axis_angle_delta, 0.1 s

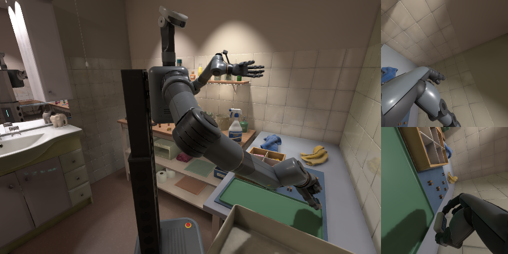R 554 -424 91, 50 -30 -81, 61 79 9, 25, tips 15 17 123, 26 72 125, 6 44 68, -13 40 60. L 532 65 568, 59 -79 14, -79 -54 30, 96, tips 17 13 122, 29 -106 123, 6 -107 125, -18 -107 121. Base. Camera 32 -875 552, 13 94 -32, 99 -14 -1

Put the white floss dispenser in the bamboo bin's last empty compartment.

right position: -1.2 3.9 2.0; rotation: 0.15 0.47 0.87 4.6; gripper: 1.0; thumb: 0.3 1.6 -0.3; index: -0.1 -1.6 -0.4; middle: 0.0 0.0 -0.2; ring: 0.0 0.1 -0.2
left position: 0.0 0.0 0.0; rotation: -0.14 0.99 0.05 0.1
base: 0.0 0.0 0.0
